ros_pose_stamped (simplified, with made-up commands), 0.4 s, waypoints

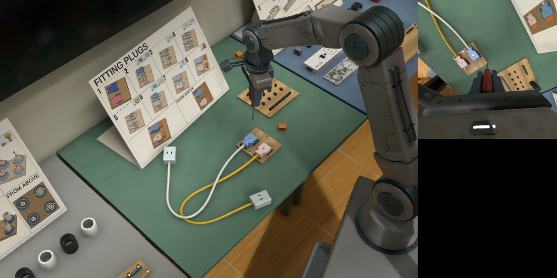R 509 -185 897, 1 0 -100, 69 -72 0, 20. Base. Camera 147 788 1932, 30 -57 -76, -90 -44 -2
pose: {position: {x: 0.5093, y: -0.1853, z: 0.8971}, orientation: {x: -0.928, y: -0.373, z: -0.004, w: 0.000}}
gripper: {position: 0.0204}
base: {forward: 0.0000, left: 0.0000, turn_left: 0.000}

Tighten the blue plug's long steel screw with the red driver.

pose: {position: {x: 0.4983, y: -0.1352, z: 0.8871}, orientation: {x: -0.778, y: -0.629, z: -0.002, w: 0.003}}
gripper: {position: 0.0145}
